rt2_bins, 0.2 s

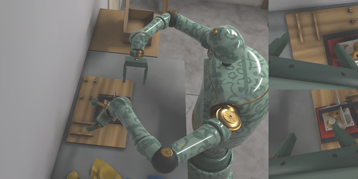R 482 -28 153, -5 73 -68, 100 8 0, 89. L 617 209 120, 54 -18 -82, -31 -95 0, 110. Camera 392 960 1234, 6 -65 -75, -99 -15 6

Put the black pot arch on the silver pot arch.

0 118 109 144 128 127 127 0 128 128 128 128 128 128 0
